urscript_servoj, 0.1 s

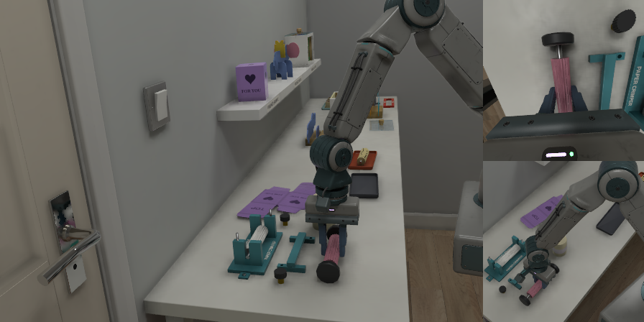R joints -23 34 20 117 -21 32 -43, 410 280 27, 1 0 -100, 98 18 1, 29. Torso joints 544. Base. Camera 122 1201 543, 46 -84 -30, -89 -45 -8
servoj([-0.3963, 0.5848, 0.3427, 2.0398, -0.3599, 0.5655, -0.7556])
rq_move(189)
set_torso([0.544])
set_base([0.000, 0.000, 0.0000])

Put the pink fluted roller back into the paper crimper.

servoj([-0.3872, 0.5665, 0.3541, 2.0380, -0.3492, 0.5863, -0.7646])
rq_move(254)
set_base([0.000, 0.000, -0.0001])
